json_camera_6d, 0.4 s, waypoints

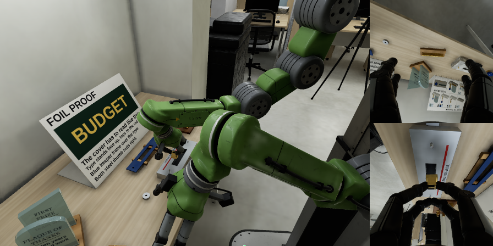R -35 95 849, 21 46 86, -94 -14 30, 9, tips 18 -11 146, 18 14 146, -18 5 145, -18 -4 145. L -47 207 461, -46 73 50, 1 57 -82, 126, tips 18 74 147, 18 -74 147, -18 -74 147, -18 74 147. Base. Camera 1478, -1 -82 -57
{"right": {"position": [-0.035, 0.095, 0.849], "rotation": [-0.261, 0.876, -0.406, -0.942, -0.140, 0.304], "gripper": 0.009, "thumb": [0.018, -0.011, 0.146], "index": [0.018, 0.014, 0.146], "middle": [-0.018, 0.005, 0.145], "ring": [-0.018, -0.004, 0.145]}, "left": {"position": [-0.047, 0.207, 0.461], "rotation": [0.888, 0.371, 0.273, 0.014, 0.570, -0.821], "gripper": 0.126, "thumb": [0.018, 0.074, 0.147], "index": [0.018, -0.074, 0.147], "middle": [-0.018, -0.074, 0.147], "ring": [-0.018, 0.074, 0.147]}, "base": [0.000, 0.000, 0.000]}

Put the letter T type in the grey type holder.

{"right": {"position": [-0.035, 0.101, 0.847], "rotation": [-0.321, 0.870, -0.376, -0.925, -0.202, 0.321], "gripper": 0.000, "thumb": [0.018, 0.015, 0.130], "index": [0.018, -0.024, 0.122], "middle": [-0.018, -0.030, 0.120], "ring": [-0.018, 0.030, 0.120]}, "left": {"position": [-0.047, 0.207, 0.462], "rotation": [0.888, 0.371, 0.273, 0.014, 0.570, -0.822], "gripper": 0.126, "thumb": [0.018, 0.074, 0.147], "index": [0.018, -0.074, 0.147], "middle": [-0.018, -0.074, 0.147], "ring": [-0.018, 0.074, 0.147]}, "base": [0.000, 0.000, 0.000]}
